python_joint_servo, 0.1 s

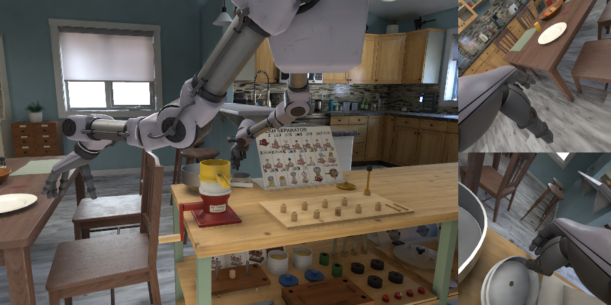R joints -9 49 59 23 -35 57, 317 -754 878, 0 1 -100, 51 -86 -1, 17, tips 15 31 124, 22 63 125, 5 63 125, -11 40 66, -27 38 59. L joints 34 -19 55 157 54 -167, 641 -27 946, 0 0 -100, -100 0 0, 96, tips 15 12 123, 26 -105 124, 5 -106 125, -16 -106 122, -40 -102 103. Torso joints 611. Base. Camera 11 732 1241, 22 -96 -19, -97 -23 0
right.servo_j([-0.158, 0.847, 1.024, 0.400, -0.609, 0.998])
right.gripper.move(0.017)
right.move_thumb(0.015, 0.031, 0.124)
right.move_index(0.022, 0.063, 0.125)
right.move_middle(0.005, 0.063, 0.125)
right.move_ring(-0.011, 0.040, 0.066)
right.move_little(-0.027, 0.038, 0.059)
left.servo_j([0.587, -0.325, 0.959, 2.734, 0.937, -2.911])
left.gripper.move(0.096)
left.move_thumb(0.015, 0.012, 0.123)
left.move_index(0.026, -0.105, 0.124)
left.move_middle(0.005, -0.106, 0.125)
left.move_ring(-0.016, -0.106, 0.122)
left.move_little(-0.040, -0.102, 0.103)
torso.move(0.611)
base.move(0.000, 0.000, 0.000)

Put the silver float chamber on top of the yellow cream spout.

right.servo_j([-0.147, 0.835, 1.010, 0.360, -0.609, 1.019])
right.move_index(0.022, 0.062, 0.126)
left.servo_j([0.587, -0.324, 0.958, 2.736, 0.937, -2.912])
